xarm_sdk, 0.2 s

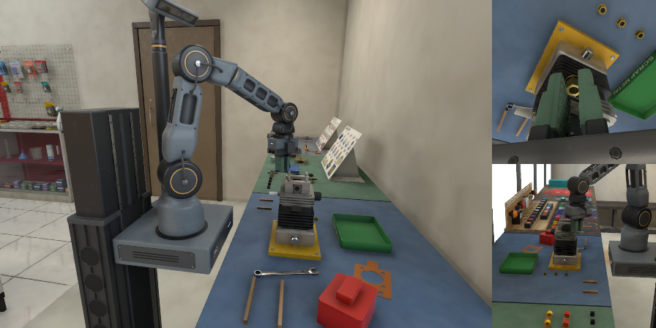R 353 213 213, 1 -1 -100, 76 65 0, 12. Base. Camera 382 -715 456, -16 96 -25, 99 17 1
arm.set_servo_cartesian([353.0, 213.3, 212.6, -179.8, 0.9, 130.3])
arm.set_gripper_position(109)
base.move(0.0, 0.0, 0.0)

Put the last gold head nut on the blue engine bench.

arm.set_servo_cartesian([345.5, 239.5, 174.5, -180.0, 0.5, 103.3])
arm.set_gripper_position(1)
